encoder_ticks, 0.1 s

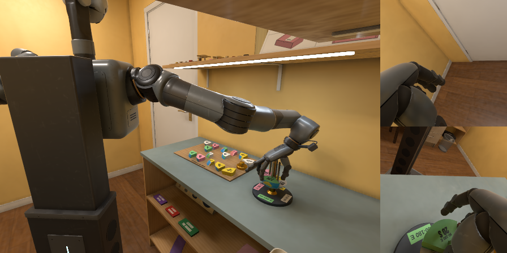R joints -42 62 38 73 102 -101 -124, 118 -674 106, -2 -6 -100, 17 98 -6, 91, tips 16 18 122, 28 97 124, 6 153 101, -18 102 120. L joints -31 75 55 131 84 -82 23, 416 444 408, 0 -1 -100, -100 -1 0, 96, tips 17 13 122, 29 -106 123, 6 -107 125, -18 -107 121. Torso joints 750. Base. Camera -580 -383 495, 97 6 -25, 6 -100 -1
1565,2756,2481,2884,3208,897,635,91,16,18,122,28,97,124,6,153,101,-18,102,120,1700,2898,2676,3543,3007,1111,2308,96,17,13,122,29,-106,123,6,-107,125,-18,-107,121,750,0,0,2048

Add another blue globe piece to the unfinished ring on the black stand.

1565,2756,2481,2885,3207,897,635,90,16,21,123,28,97,125,6,153,101,-18,101,121,1700,2898,2676,3543,3007,1111,2308,96,17,13,122,29,-106,123,6,-107,125,-18,-107,121,750,0,0,2048
